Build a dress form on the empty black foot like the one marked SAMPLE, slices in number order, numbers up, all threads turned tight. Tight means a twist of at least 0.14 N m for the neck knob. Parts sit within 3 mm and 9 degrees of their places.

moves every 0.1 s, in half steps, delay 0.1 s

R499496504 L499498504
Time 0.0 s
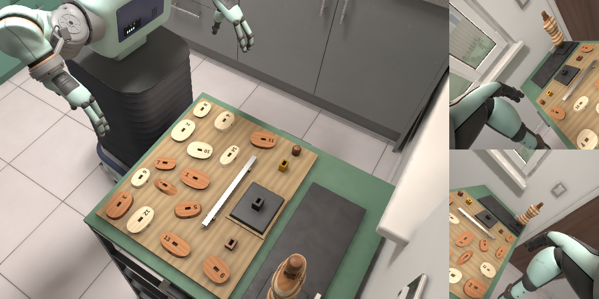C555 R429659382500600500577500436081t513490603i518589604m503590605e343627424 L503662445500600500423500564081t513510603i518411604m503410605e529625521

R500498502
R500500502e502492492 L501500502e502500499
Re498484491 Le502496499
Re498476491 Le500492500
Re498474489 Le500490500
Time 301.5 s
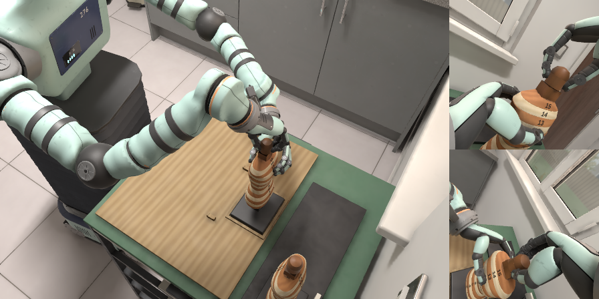C555 R521671371500600500600500503017t512525604i521555605m506554604e437665357 L522691372452521415413500549047t514491604i521432605m507431605e489682487

R498496501500510500500
R498496501500518500500t505528488m499487495
R498496501500522500500
R498496501498524500500
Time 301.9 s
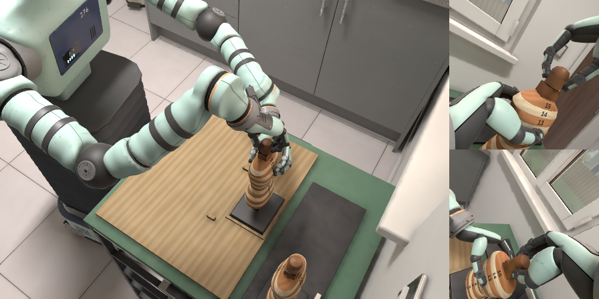C555 R521671371500600500600500494017t511525604i521555605m506554605e437665357 L522690372452521415413500549047t513491604i520432605m506431605e489682487

R498498501498524500500t506527488i497487495
R498498501500524500500t507526489m498487494
R500496502500524500500t508525490i497488496
R500496500500524500500t510525490 Lt498483498
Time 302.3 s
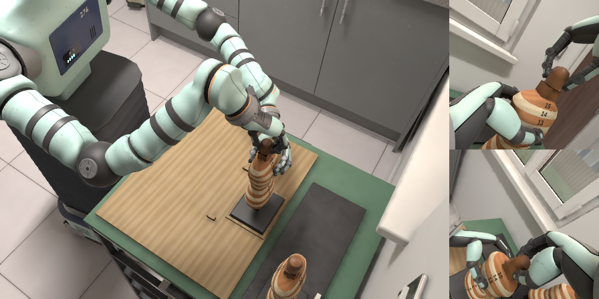C555 R521671371500600500597500475016t509525604i520554605m505554605e438665357 L522690372452521415413500549047t513491604i520432605m506430605e489682486

R498496501500524500500
R498496501500524500500m500490496
R498496501500522500500
R498496501500524500500
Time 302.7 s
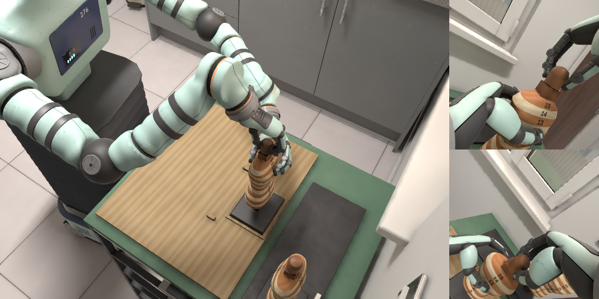C555 R521671371500600500591500459016t508525604i521555605m504552604e439664359 L522690372452521415413500549047t513491604i520432605m506430605e489682487

R498496501500524500500t512524490i497487495m500491496
R500496502500522500500
R500496502500514500500
Rt512523491i498486495m501493497 Lt498482497i499509499
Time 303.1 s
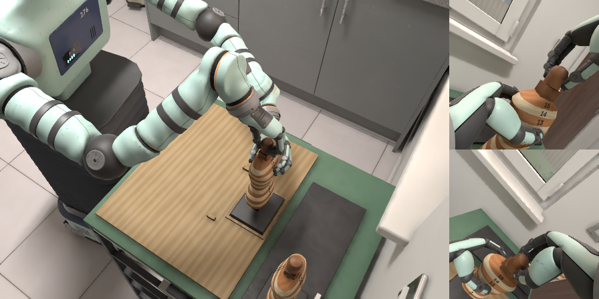C555 R521671371500600500583500445014t510526603i520556605m504549603e440664361 L522690372452521415413500549047t513491604i520432605m506430605e489682487

Rt510523490i498484494m501498499
hold
Rt507518493i498488496
R499496504t502506499i499496499m500499500
Rt500499500i500501500m499500500
Rt500498500i500501500m500501500
Rt500499500i500502500m500502500
